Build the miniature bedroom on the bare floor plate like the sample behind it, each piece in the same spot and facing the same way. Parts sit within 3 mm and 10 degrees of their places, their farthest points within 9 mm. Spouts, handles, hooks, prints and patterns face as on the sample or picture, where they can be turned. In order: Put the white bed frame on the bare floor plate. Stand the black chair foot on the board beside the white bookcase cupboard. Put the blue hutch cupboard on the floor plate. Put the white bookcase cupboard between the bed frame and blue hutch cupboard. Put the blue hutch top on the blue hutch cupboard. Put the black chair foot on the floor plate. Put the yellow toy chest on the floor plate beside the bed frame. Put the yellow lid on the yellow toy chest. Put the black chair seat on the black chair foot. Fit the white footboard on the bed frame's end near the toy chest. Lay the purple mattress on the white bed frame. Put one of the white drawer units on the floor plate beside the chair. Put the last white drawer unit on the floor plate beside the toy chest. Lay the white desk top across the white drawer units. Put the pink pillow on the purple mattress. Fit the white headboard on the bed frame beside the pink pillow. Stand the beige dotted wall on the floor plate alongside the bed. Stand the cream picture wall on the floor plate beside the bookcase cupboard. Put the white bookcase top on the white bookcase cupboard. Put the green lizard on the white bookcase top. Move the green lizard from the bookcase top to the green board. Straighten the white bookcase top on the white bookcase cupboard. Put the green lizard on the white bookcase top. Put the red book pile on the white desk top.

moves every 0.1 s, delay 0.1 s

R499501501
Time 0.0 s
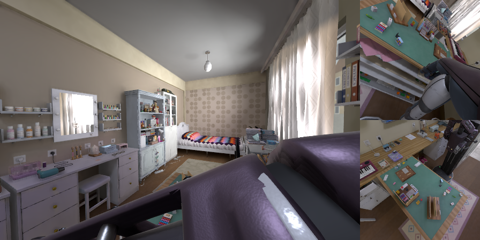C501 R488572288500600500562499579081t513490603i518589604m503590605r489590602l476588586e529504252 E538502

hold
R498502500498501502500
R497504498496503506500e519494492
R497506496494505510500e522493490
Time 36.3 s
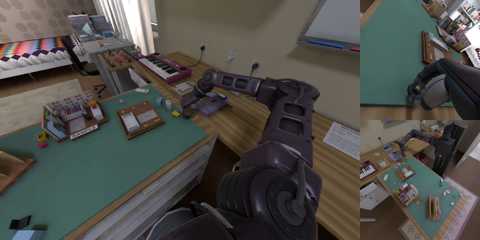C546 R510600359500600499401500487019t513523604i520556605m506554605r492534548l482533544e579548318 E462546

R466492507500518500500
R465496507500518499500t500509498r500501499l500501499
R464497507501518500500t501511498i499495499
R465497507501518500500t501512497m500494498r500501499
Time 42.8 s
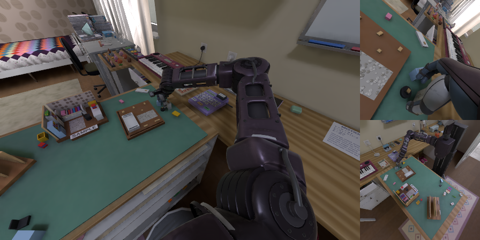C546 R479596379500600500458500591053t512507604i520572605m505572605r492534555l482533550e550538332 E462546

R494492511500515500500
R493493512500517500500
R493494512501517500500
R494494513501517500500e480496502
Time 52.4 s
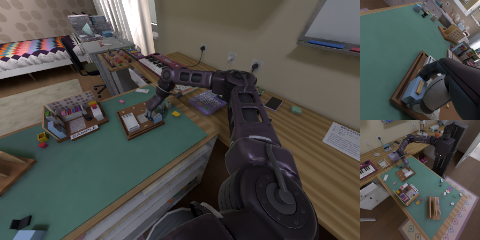C546 R474600355499600501415500447038t512513604i520564605m506565605r491536547l482535543e548549334 E462546

hold
R500501498t503524494i499488498m499488497r500500501l500500501
Rt505537487i498481496m499482494
Rt505540484i498479495m499481493
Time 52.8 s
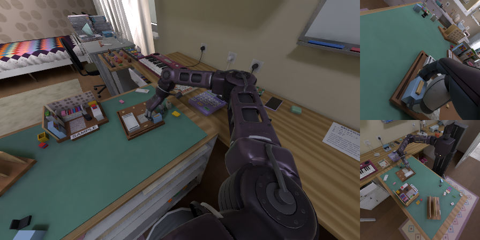C546 R474600355499600501415500447037t512514604i520564605m505564605r491536548l481535543e548549334 E462546

R500502499t505541483i498478494m499480493
R500504498499500500500r500500499l500500499
R500505498m499479492
R500506498
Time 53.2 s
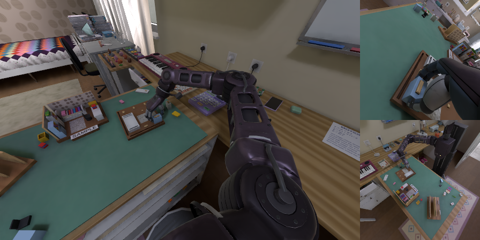C546 R474601355499600501415500447036t512515604i520564605m505564605r491536547l481535543e548549334 E462546

R500507497
R501508497
R501509498499500499500
hold
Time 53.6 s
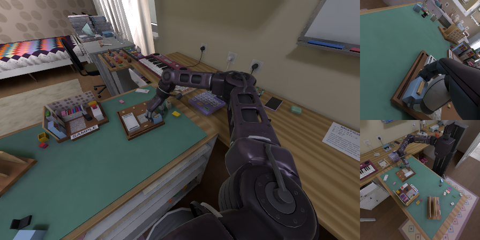C546 R474601355499600501415499447036t512514604i520563605m504563605r491536547l481535543e548550334 E462546

hold
R501505498t504532490i499483496m501485495
R501502498t501511498i500494499m500495499
R501501498t500499500i500501500m500501500
R501501498t500497500i500503500m499503500
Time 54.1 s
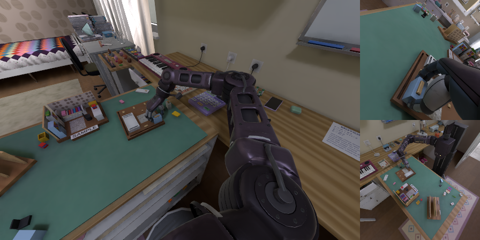C546 R474601355499600500415499447037t512514604i520563605m505564605r491536547l481535543e547550334 E462546

R500500498t500495500i500505500m499504500
R500497498t501492500i500509500m500509500r500500503l501498502
R500491498t501494500i500506500m501507500r500499503l500499502
R500486498t501498500i500502500m501502500r500498506l501498505
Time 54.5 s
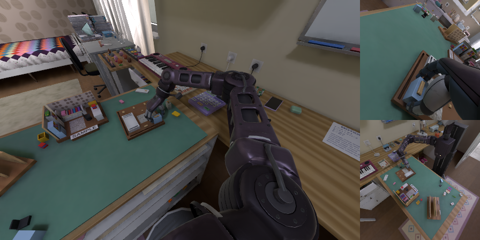C546 R474601355500600499415500447048t511508604i520569605m504569605r492536547l481535543e547550334 E462546

R500485499t501501500r500499504l500499503
R500487499m501498500r500500503
R499492498r500500502l501499502
R499497498t500501500
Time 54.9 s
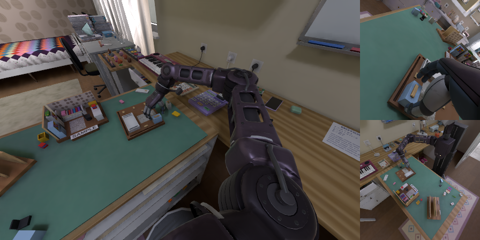C546 R475595355500600500415500447052t513507604i520572605m505571605r492534553l481533547e548548334 E462546

Rr500500502l501500501
Rl500500501
R501498499t500506500i500495500m500495500r500500501l500501501
R502491503501500501500e502494499
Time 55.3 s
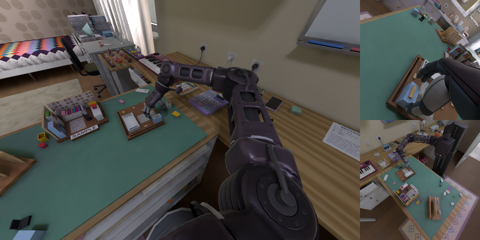C546 R475594355500600500415500447050t513508604i520571605m505570605r492534555l482532549e548547334 E462546

R505483510502501501500t500506500i500495500m500495500
R509482522504503502500t500501500i500499500m500500501
R514488534506504503500t500510499i500495499m500496499r500500499
R517494540506505503500t500502500i500497500m500498500r500499500
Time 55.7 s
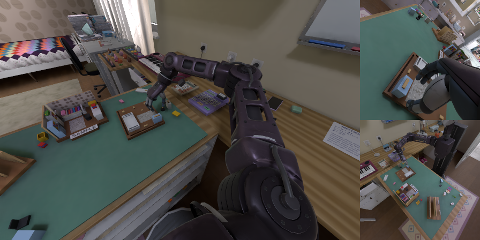C546 R478588362497600504414499449041t513513604i520566605m505567605r492534555l482533550e548544333 E462546

R517498541506505503500t500510499i500494500m500494499r500500499
R516502539507505503500t500497501i500500501m500500501r500500501
R514508534506504502500i500501500
R509514521504503501500
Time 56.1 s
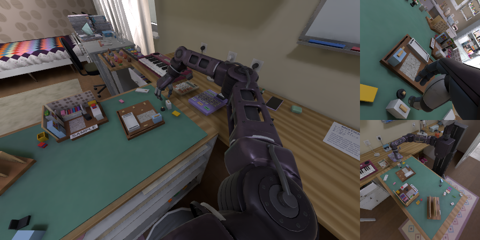C546 R485587380493599513410500456031t513518604i520562606m505563605r492534555l482533550e547545334 E462546

R504518509503502501500
R501512502
hold
hold
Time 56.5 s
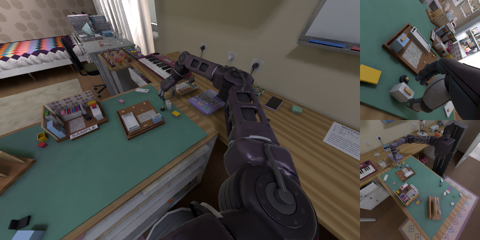C546 R487593385492598516409500458036t513515605i520564605m505564606r492534556l482533550e545548334 E462546

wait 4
R500499497
hold
hold
hold
R500507498e498500500
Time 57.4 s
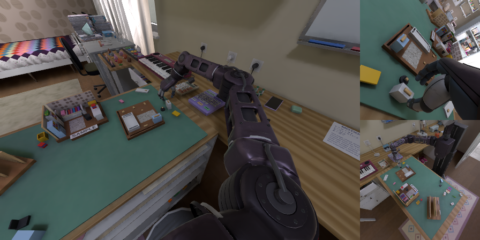C546 R487593385492598516409500458036t513515605i520564605m505564606r492534556l482533550e545548334 E462546

R500515498e498505501
R500517498500500499500
R500516497
R500513498
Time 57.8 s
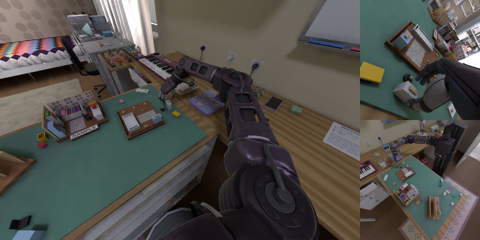C546 R487598385493598516409500458036t513515605i520564605m505564606r492534556l482533550e545550334 E462546

R500511498
R500507498
hold
hold
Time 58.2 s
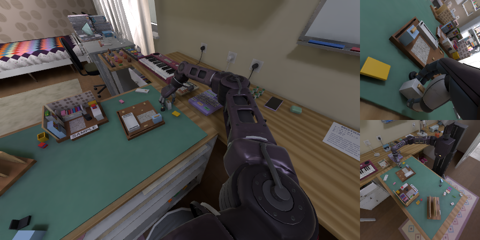C546 R487603385493599516409501458036t513515605i520564605m505564606r492534556l482533550e545552334 E462546

hold
Rt500506500i500495500m500494500
hold
Rt500506499m500494499
Rt500506500i500495500m500494500
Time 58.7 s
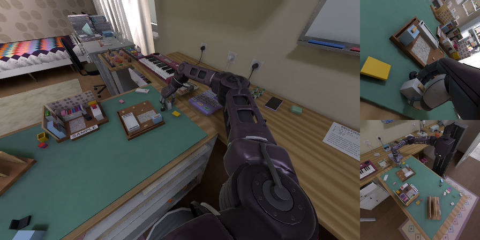C546 R487603385493599516409501458027t513520605i520560605m505559606r492534556l482533550e545552334 E462546

Rt500505500m500495500
Ri500495500m500495500
Ri500495500m500499500
Rt500499500i500495500
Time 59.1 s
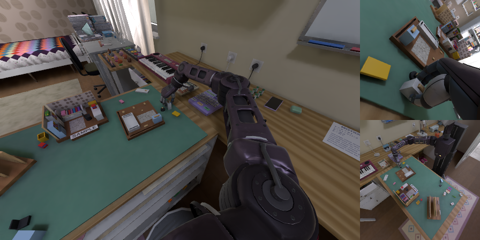C546 R487603385493599516409501458018t513523605i520554605m505554606r492534556l482533550e545552334 E462546

Rt500504499i500499500m500498499
Rt501511497i499498499m500495498r500500498l500500499
Rt501516495i499496498m499493497l500500498
Rt501515495i499495498r500500497
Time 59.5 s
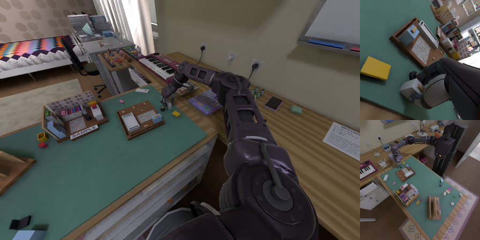C546 R487603385493599516409501458017t513524605i520554605m506554605r492534555l482533549e545552334 E462546

R500494498t501514496i499493498m499492497l501500498
R500483498r500500498l501501498
R500473497r500500498
R499468497r500500498l500500498
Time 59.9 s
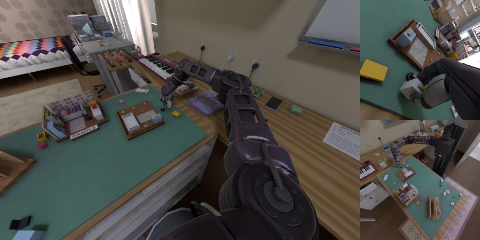C546 R487599385493599516409501458016t513525604i519554605m505553605r492534552l483534547e545551334 E462546

R499469498
R500472498r500500498l500500498e496488501
R500481498e497490500
R500492498
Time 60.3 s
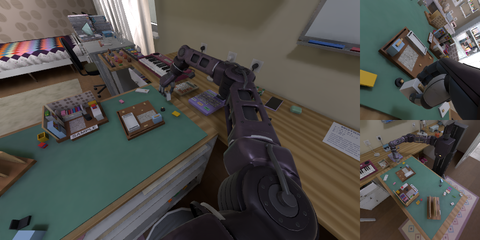C546 R487586385493598516409501458016t513525604i519554605m505553605r492534550l482534545e545546334 E462546

Rr500501498l500501499
hold
hold
B500504505
B501516518
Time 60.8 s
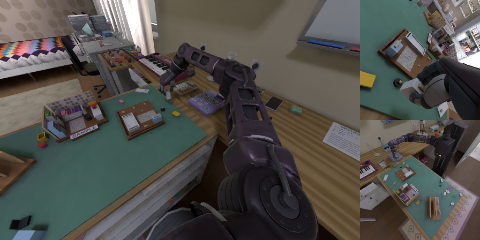C546 R487585385493599516409500458016t513525604i519554605m505553605r492535548l482535543e544544334 E462546

R498499497r499501499l500501499 B502532534
B503544546
B503546549
B503538542
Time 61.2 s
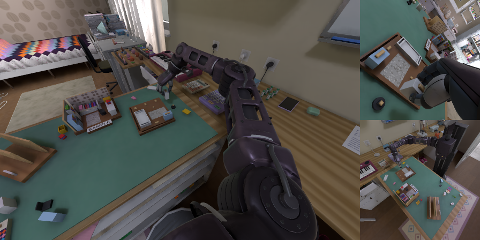C546 R483586383492599515409500458016t513525604i519554605m505553605r491535547l482535543e539544331 E462546

R506501498 B501523526
R509502500499501501500 B501509512
B503511515
B507525530
